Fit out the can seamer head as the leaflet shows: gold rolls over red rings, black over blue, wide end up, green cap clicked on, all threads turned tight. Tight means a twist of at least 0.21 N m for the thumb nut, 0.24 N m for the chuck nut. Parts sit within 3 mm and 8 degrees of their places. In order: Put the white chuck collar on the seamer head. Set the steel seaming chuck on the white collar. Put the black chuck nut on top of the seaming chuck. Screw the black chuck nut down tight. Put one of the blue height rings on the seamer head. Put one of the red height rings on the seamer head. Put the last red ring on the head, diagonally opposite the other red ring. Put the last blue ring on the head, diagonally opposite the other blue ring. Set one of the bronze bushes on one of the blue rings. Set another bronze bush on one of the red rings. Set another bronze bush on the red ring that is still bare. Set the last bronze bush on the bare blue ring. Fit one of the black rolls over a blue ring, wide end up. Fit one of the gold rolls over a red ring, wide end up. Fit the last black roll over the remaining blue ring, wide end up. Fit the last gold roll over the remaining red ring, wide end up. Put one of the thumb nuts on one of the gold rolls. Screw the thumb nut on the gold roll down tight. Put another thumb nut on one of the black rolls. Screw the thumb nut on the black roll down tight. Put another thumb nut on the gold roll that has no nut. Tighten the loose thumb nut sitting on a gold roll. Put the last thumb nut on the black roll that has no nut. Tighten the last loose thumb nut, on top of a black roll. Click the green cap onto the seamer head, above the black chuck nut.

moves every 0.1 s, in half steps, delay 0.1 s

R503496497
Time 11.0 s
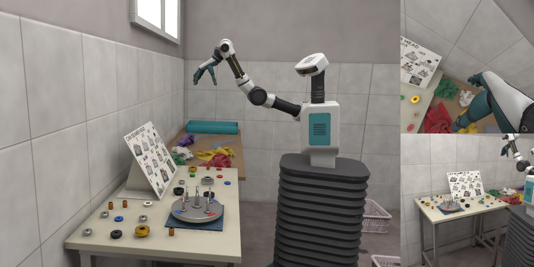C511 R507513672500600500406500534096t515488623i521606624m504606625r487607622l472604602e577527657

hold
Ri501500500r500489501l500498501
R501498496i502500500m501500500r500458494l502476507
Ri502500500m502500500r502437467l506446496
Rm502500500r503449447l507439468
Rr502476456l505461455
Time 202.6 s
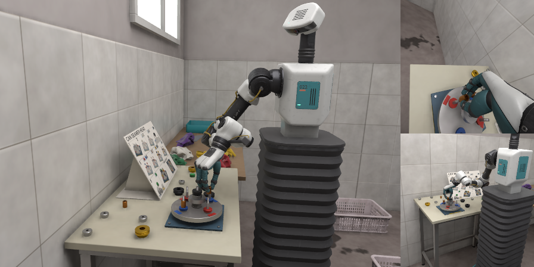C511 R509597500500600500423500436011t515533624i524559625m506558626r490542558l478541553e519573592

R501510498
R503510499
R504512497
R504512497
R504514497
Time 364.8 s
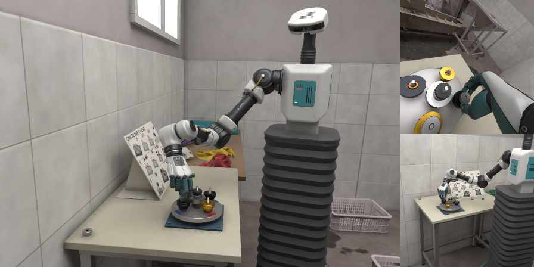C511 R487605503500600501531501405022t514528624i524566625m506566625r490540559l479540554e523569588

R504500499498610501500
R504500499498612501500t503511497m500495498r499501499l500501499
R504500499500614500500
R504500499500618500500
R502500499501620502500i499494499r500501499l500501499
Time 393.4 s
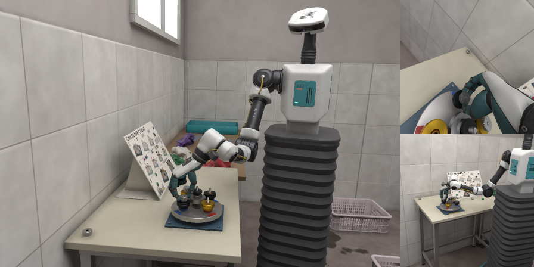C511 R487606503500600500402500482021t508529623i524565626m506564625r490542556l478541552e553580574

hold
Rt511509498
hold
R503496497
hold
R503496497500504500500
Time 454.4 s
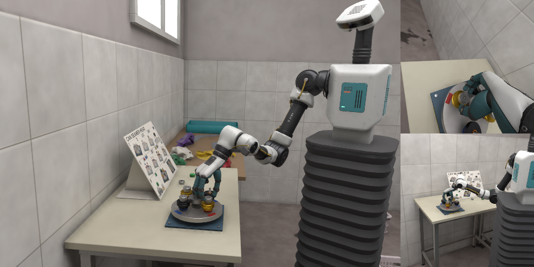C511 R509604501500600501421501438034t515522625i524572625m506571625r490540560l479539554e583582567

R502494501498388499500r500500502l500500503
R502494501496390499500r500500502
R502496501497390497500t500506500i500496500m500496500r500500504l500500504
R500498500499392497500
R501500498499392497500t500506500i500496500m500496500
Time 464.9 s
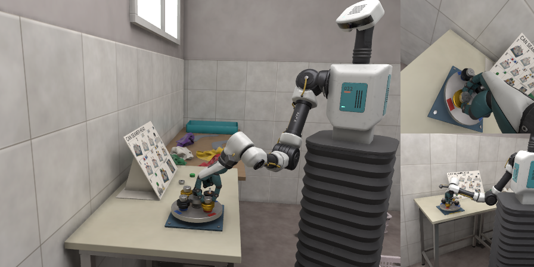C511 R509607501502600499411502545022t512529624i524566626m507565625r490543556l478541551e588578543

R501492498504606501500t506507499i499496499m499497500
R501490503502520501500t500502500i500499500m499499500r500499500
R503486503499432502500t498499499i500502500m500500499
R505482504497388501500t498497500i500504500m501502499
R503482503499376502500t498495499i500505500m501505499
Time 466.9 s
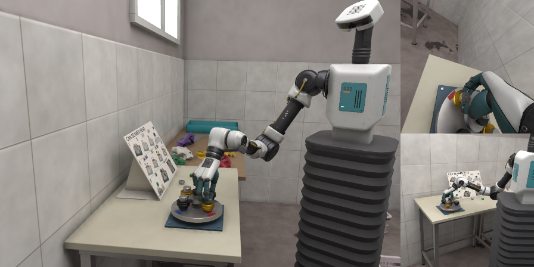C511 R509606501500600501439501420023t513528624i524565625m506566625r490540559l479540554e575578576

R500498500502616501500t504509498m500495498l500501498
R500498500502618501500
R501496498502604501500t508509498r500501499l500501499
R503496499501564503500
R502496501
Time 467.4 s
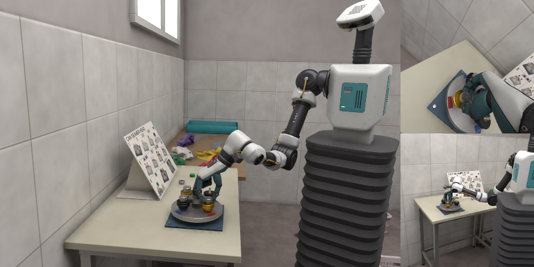C511 R509606501501600500400501504022t511528624i524565625m506566625r490542557l478541551e589582553

R503496499502504501500t509510498r499501499l500501499
hold
hold
hold
hold
R501496498500514500500t510510498i498494498m500497499r500501500
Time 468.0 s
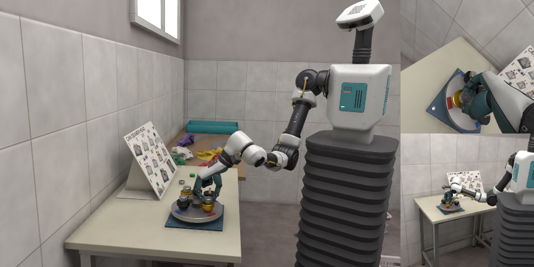C511 R509606501500600501400500505022t512528624i525566625m506565625r490542556l478542551e590582552

R501496498500526500500
R501496496500522500500
hold
hold
R502496501
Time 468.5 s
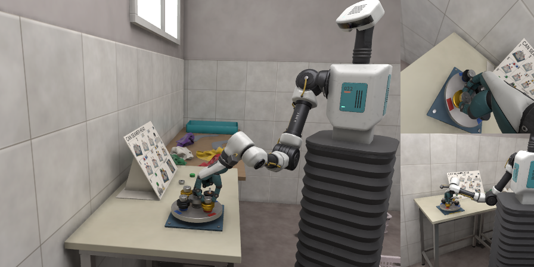C511 R509606501501600501402501518023t517528624i524565625m506566625r490543556l478542551e590581549

Rt503511497
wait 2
Rt503520493i498490497m499493497r500500501l501499501
Rt505533486i497483494m499486494
R502496501499518502500t505538482i497480493m499484493
R502494501499546502500t506539482i497479492m500483493
R501494503500570500500t506538482r500500499
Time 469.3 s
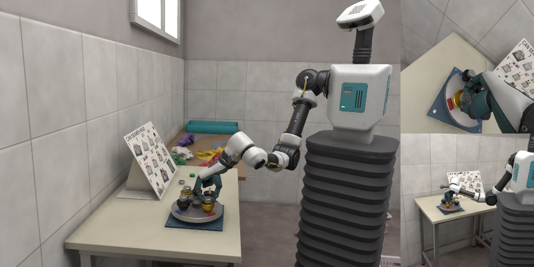C511 R510607500500600500403500525020t515529624i524565625m505565624r490543557l479541551e589580546

R501496503500580500500t507536483i497480493
R503496503500582500500t508535485i497482494m500484494l500501499
R503494503503580499500t510532486i497485494m499485494
R504494506503564499500t511529488i497486495m499486494
R504494506502536501500t513526490i497488496m499488495
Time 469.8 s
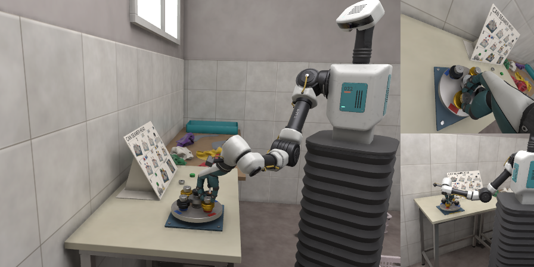C511 R509606500500600500435500576020t510529624i524563625m507566625r490543556l478542551e584572535

R506494507t508514497i499494499m500494498
Rt501501500i500501500m501500500
Rt500499500i500502500m500503501
Rt499497499i500503499m500506500
Rt501496499i500505499m500505500r500499502l500499502
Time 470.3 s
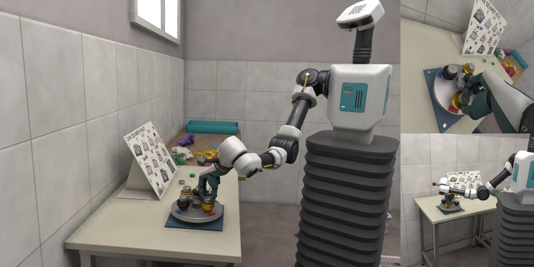C511 R509606501500600500448500585024t510526624i525565625m507566625r490543556l478542551e582569533

Rt504497500i500504500m500502500r500497503l501498503
Rt505498501r500498506l501498506
Rt504500501i499501501r500499504l500499503
R504498500498474499500t502501500
R504498500498430499500t501502500r500500502l500500502
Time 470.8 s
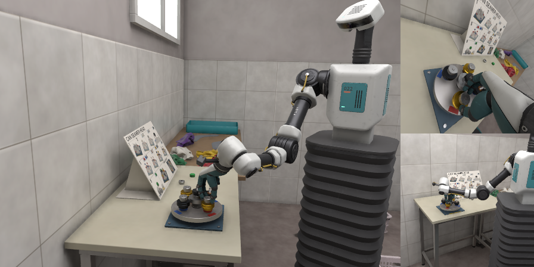C511 R509606501500600500447500585033t514522624i524570625m506570625r490540562l478540556e583570533

R504498500500396500500
R501496503500382500500r500500502
R499496502500404500500t500504500i500495500m500501500r500500503l501499503
R502496501499448502500t500504500
Rt500504500i500494500
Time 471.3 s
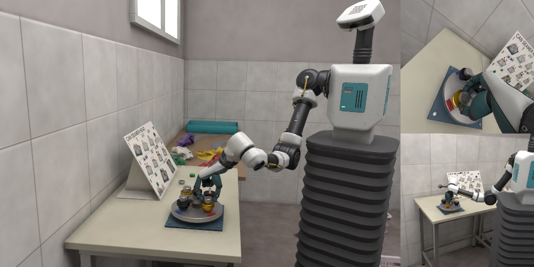C511 R509606501501600501402501520028t515525624i524568626m506569625r490540565l479539559e589581549

Rt500501500i500499500
Rt501516496i499491498m500493498r500500499l500500498
Rt503531488i498484494m500485494r500500497
Rt504532487i498482493l501500497
Rt504528489i497482494m499488496r500500497l501501497
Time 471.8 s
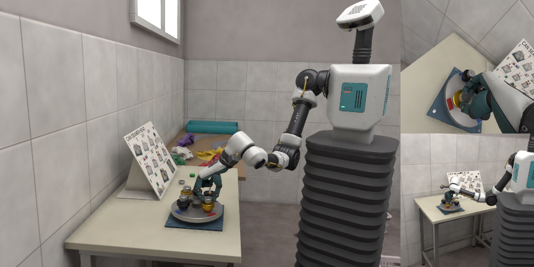C511 R510606501500600500402500518022t514529624i524566626m506566624r490540565l479539558e590581549

R500496500500516500500t505529489m499488496r500500497
R500496500500546500500r500500497l500500498
R502496501500570500500t506530488i497482494m500487495r500500497l500500498
R502496501500580500500t508532487l500500498
R502496501500580500500t510532486i497482493r500501497l500501498
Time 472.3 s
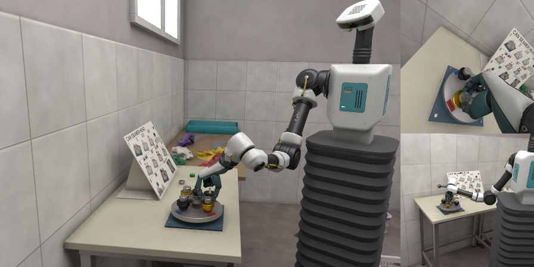C511 R509606501501600500410501543020t510530624i524565625m506565624r490540560l479539555e588578543

R502496501502580501500t513529488i497483494l500501498
R503496503502564501500t516527490i496485495m499489496l500501498
R503494503500534500500t519525491i496486496r499501498
R505496504501512498500t519524491i496488496l500501499
Rt519523492m500492496r500501499
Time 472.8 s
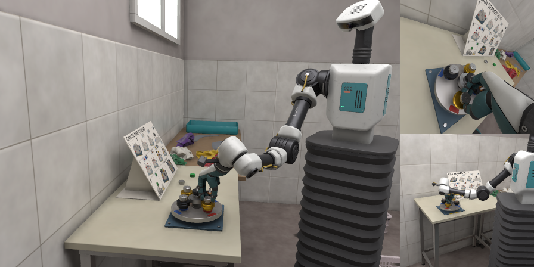C511 R510606501500600500447500585018t507530623i525564626m506563624r490542557l478541552e582569533

Rt517521493i497488496m500495498r500502499
Rt516519494m500497499
Rm500498499
Rt511514496i498490497m500498499
R498496499t503505499i499496499m500499499
Rt499499500i500501500m500501500r500499500
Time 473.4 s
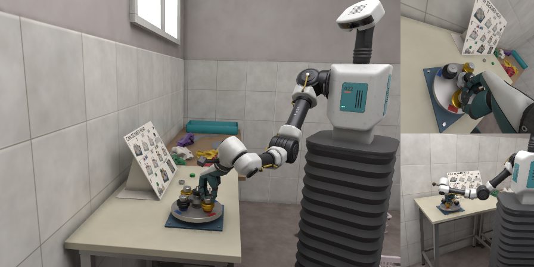C511 R510606501501600501447500585020t511529624i525565626m506563624r490543556l478542551e582569532

Rt499498500i500503500m500503500
Rt501496500i500505500m500505500
Rt504493500i500507500m500509501r500500503l500498504
Rt506493500i499504499m501506501r500499504l500499503
Rt504497500r500498507l501498506
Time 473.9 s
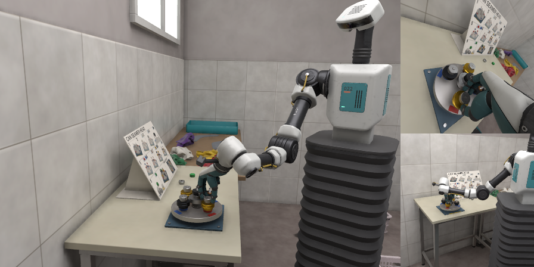C511 R509606501501600500448500585036t513521624i524572626m506572624r490542558l478540554e582569532

R504494501l501499504
R504486501t501502500r500500504l500500503
R502476501t500498501i500503501m500503501r500500502l500500502
R496462500r500500502
R486454503t500498500
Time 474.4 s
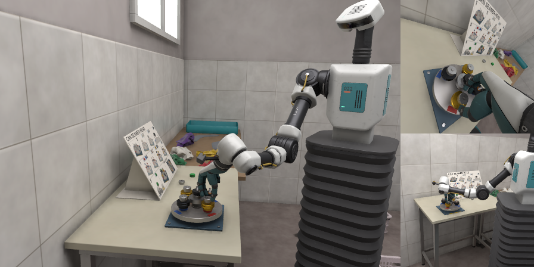C511 R509602501501600500447500585040t514519625i524574626m507574625r490541565l478539559e581568532

R463448513500502500500r500500502l501500501
R441446524500504500500r500500501
R425446537500506500500
R421448548500506500500
R422450560499504502500
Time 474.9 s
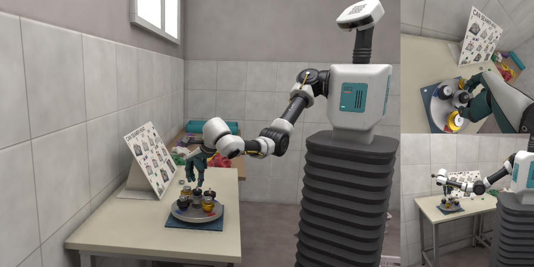C511 R496591506501600500450500587041t515519624i524575626m507575626r490540566l479539559e572561532

R428452566499504502500
R435458577
R441462584500502500500
R450472594500502500500
R458478600
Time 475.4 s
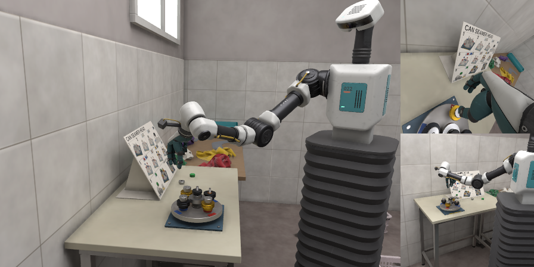C511 R478582525501600500453501588041t515519624i524575626m507575626r490540566l479539560e558554541

R471488605
R481494607499498502500
R489504608
R498512609500496500500
R506524608500496500500
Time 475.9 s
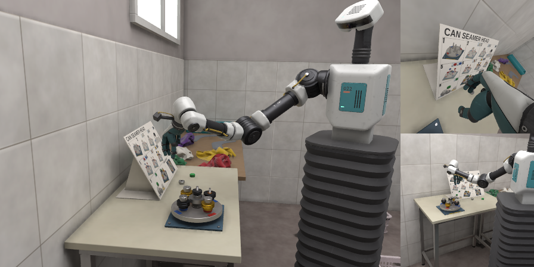C511 R471581552500600499452501588041t515519624i524575626m507575626r490540566l479539560e552557563

R512532606502494501500
R518540600500494500500
R522546595500494500500
R527552588500494500500
R531558579500494500500
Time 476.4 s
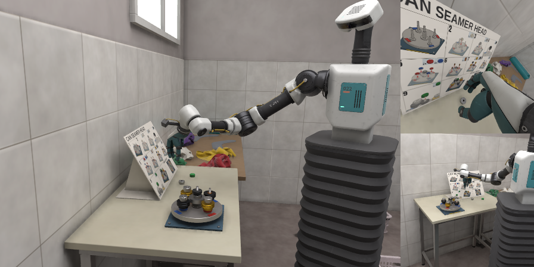C511 R474592578500600500448500585041t515519624i524575626m507575626r490540566l479539560e554556598

R534566572501494498500
R532570565501494498500
R526562549
R517550533500498500500
R509532516500498500500
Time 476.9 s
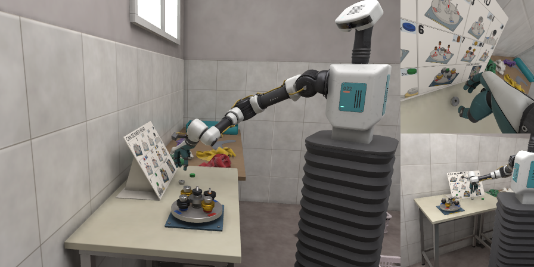C511 R481610594500600500444500583041t515519624i524575626m507575626r490540566l479539560e558542622

R506516507
R504504500
hold
hold
hold
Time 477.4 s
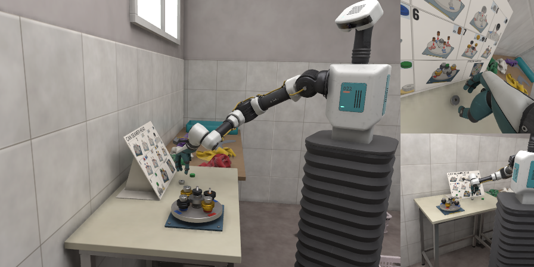C511 R482613595501600500443500582041t515519624i524575626m507575626r490540566l479539560e560543622

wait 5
R501496498
hold
hold
hold
R499504497
R498514495499500502500
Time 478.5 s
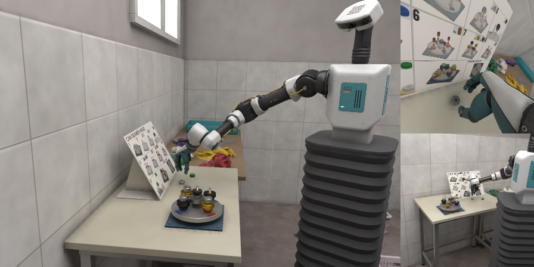C511 R481613595500600500443500582041t515519624i524575626m507575626r490540566l479539560e560544622

R500528496
R499536497
R501540496
R501538496
R503530497
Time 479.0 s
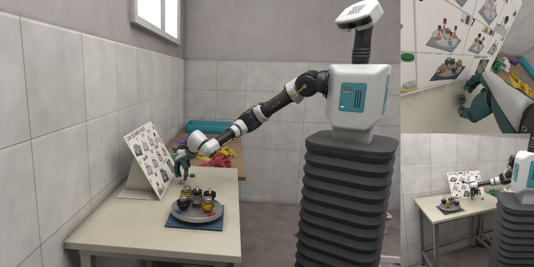C511 R481622595500600500443500582041t515519624i524575626m507575626r490540566l479539560e564557615

R503522499t500505501i500493500m500493500
R501512498t500511501i500487500m500487500
R500506500t500512500i500488499
Rt500506499
Ri500498499m500498498
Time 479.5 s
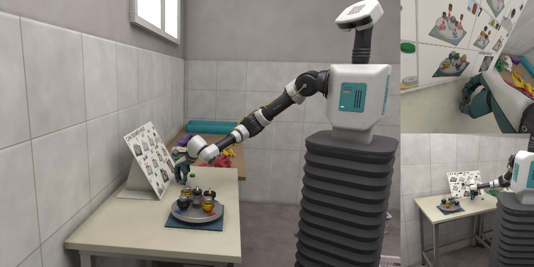C511 R481626595500600500443500582024t514526625i524564626m507565626r490540566l479539560e566560613

Rt501509498i499497499m500497498r500500498l500500499
Rt502514497i499495499m499495498r500500497l500500497
Rm499494498
Ri499494499r500500497l501500497
Rt501512497m500494498r500500497l501501498
Ri499494498l501501498
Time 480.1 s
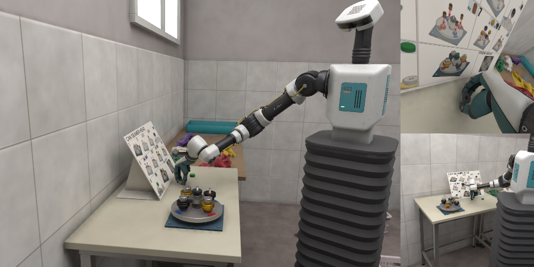C511 R481626594500600500443500582022t515527625i524564626m506565625r490540563l479539557e566560613

Rr500500497l500500498
R503492499
R503480499t500509498i499496499m500496499r500501497l500500498
R502458494l500501498
R501432486500502500500
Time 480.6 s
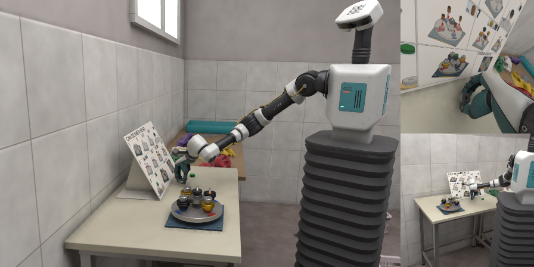C511 R481623594500600500443500582023t515527625i524565626m506565626r490541558l479540553e565557615

R503420465500498500500i500495499m500495498r499501499l500501499
R506424442500490500500t500510497i500494498r499501499l500501499
R506436421500476500500t501512497m500494497
R505446405501458498500r500501499
R508458400501444498500
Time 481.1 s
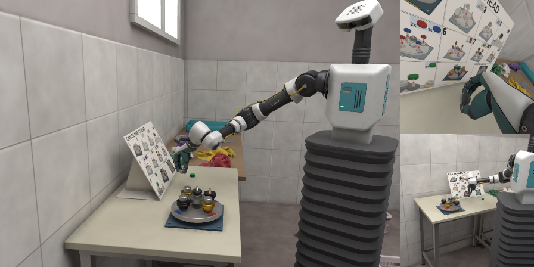C511 R481608582499600500434500575022t514527624i524564625m506565625r490542557l478541551e561552616

R510468405500434500500r500501499
R511474412500430500500
R514478422498428499500
R515480431497428501500
R517484436497426501500
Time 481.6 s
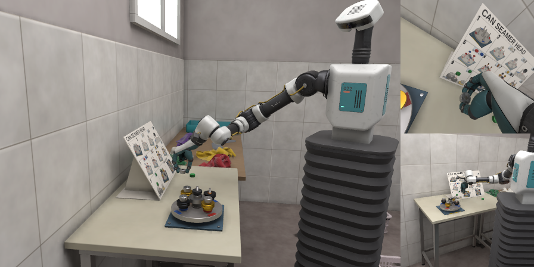C511 R484600558500600500402500520022t515527624i524564625m506565625r490543556l478542551e561552616

R517486440500426500500
R518486445500428500500
R519486447498428499500
R520488450498428499500
R522490455498428499500
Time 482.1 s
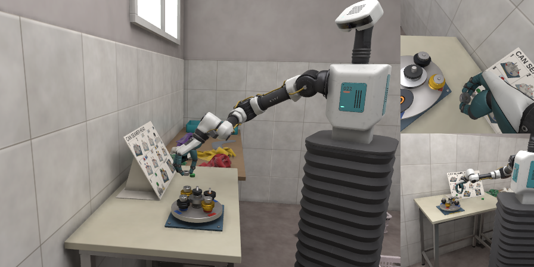C511 R488598545500600501407500463022t515527624i524564625m506565625r490543556l478542551e558543621

R523490458498430499500
R521490463498436499500
R520490465498440499500
R521492470498444499500
R521494474500446500500
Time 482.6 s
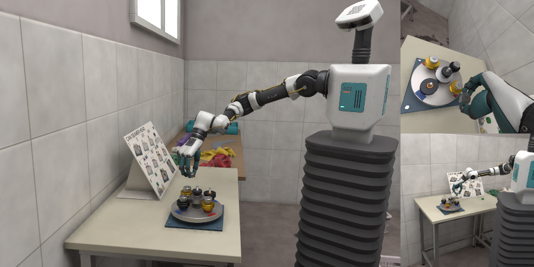C511 R493596536500600500442500418022t515527624i524564625m506565625r490543556l478542551e554536621

R522494477500444500500
R525494475500442500500
R526494474500438500500
R530494473500434500500
R532494474500430500500
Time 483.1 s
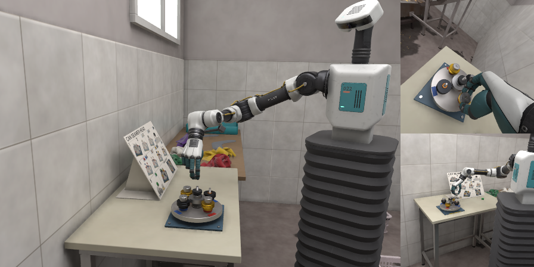C511 R499596529500600500495500400022t515527624i524564625m506565625r490543556l478542551e553545611

R536496475500426500500
R537498478500428500500
R538500481500428500500
R536502486500434500500
R534506490500442500500
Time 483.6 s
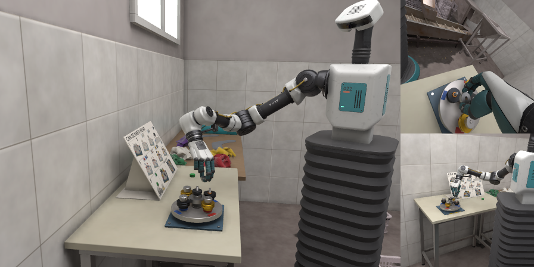C511 R507596524500600500550500413022t515527624i524564625m506565625r490543556l478542551e552554597

R526506495502458501500
R516506498502478501500
R509502499500492500500
R504500501500498500500
hold
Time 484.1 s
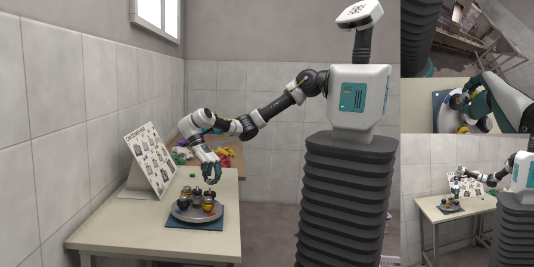C511 R512598523500600500570500429022t515527624i524564625m506565625r490543556l478542551e553558587

Rt501513497i498494499m500495499
hold
hold
hold
hold
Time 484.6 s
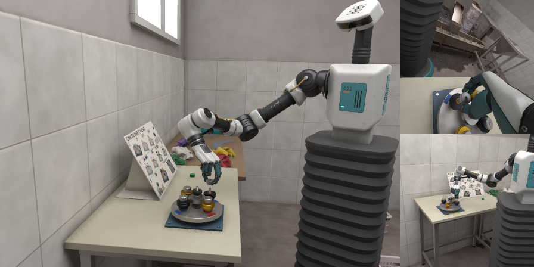C511 R512598523500600500570500429022t515527624i523564626m506565626r490543556l478542551e553558587

hold
hold
R504496501
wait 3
R503502499
R503508497
R503512497
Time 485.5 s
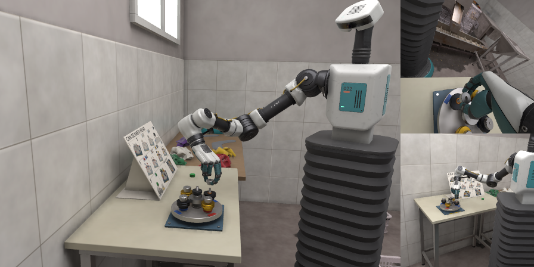C511 R512598523500600500570500429022t515527624i523564626m506565626r490543556l478542551e553559587

R504510500
R504510500
R503510499
R503512499
R502514501
